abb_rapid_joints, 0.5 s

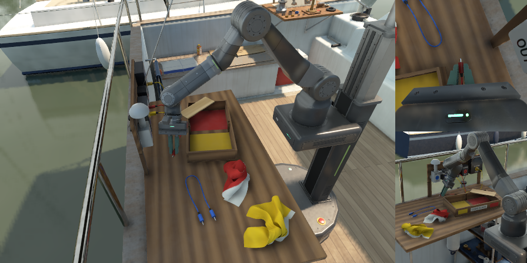R joints -5 56 64 31 54 -87, 691 89 60, 13 43 -89, 96 -27 1, 12. Torso joints 500. Base. Camera 674 789 765, -9 -74 -66, -98 17 -5
MoveAbsJ [-4.6,55.8,64.2,31.2,53.9,-87.4], vmax, fine, tool0;
g_MoveTo 11.6;
Set_torso [500.2];
Set_base [0.0,0.0,0.0];

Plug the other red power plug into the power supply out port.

MoveAbsJ [-0.7,43.9,70.9,26.1,49.2,-71.4], vmax, fine, tool0;
g_MoveTo 0.0;
Set_base [0.2,0.0,0.0];
